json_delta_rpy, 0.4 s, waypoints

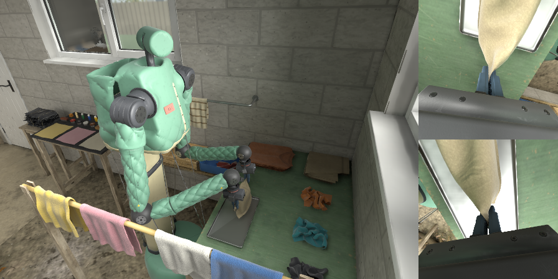R 513 -68 894, 11 0 -99, 99 1 11, 5. L 511 165 894, 12 1 -99, -99 0 -12, 3. Base. Camera 836 -1029 1974, -37 77 -53, 92 40 -6

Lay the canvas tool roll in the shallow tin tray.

{"right": {"position": {"x": -21.5, "y": -50.0, "z": -0.9}, "rotation": {"roll": -0.2, "pitch": -0.8, "yaw": -0.2}}, "left": {"position": {"x": -22.2, "y": -49.4, "z": -0.2}, "rotation": {"roll": -0.1, "pitch": 0.0, "yaw": 0.0}, "grip": 0.03}}
